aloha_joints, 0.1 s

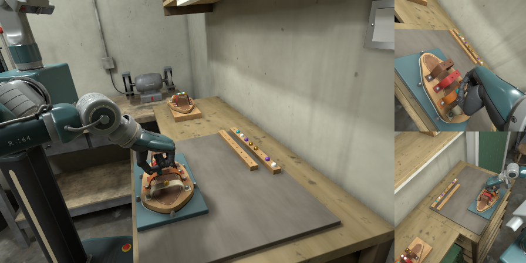R joints 124 87 -121 121 93 -53 -3, 452 -276 82, 3 0 -100, 81 58 2, 0, tips 17 41 104, 20 51 105, 7 44 67, -10 40 59, -21 40 54. Torso joints 615. Base. Camera 560 -780 415, -1 91 -41, 100 -2 -8
[2.161, 1.526, -2.111, 2.108, 1.631, -0.933, -0.052, 0.00, 0.017, 0.041, 0.104, 0.020, 0.051, 0.105, 0.007, 0.044, 0.067, -0.010, 0.040, 0.059, -0.021, 0.040, 0.054, 0.615, 0.000, 0.000, 0.000]

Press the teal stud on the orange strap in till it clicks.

[2.144, 1.528, -2.129, 2.109, 1.620, -0.922, -0.056, 0.00, 0.022, 0.067, 0.084, 0.026, 0.028, 0.087, 0.007, 0.044, 0.065, -0.010, 0.041, 0.058, -0.021, 0.040, 0.052, 0.614, 0.000, 0.000, 0.000]
